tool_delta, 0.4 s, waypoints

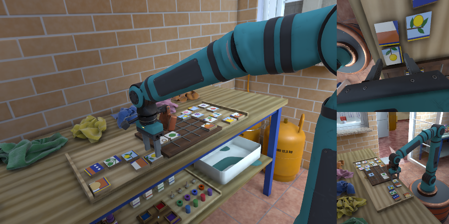R -97 406 645, 1 100 0, -64 0 77, 58. Camera 457, -3 37 93, 100 9 0

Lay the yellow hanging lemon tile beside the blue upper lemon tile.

R500500520
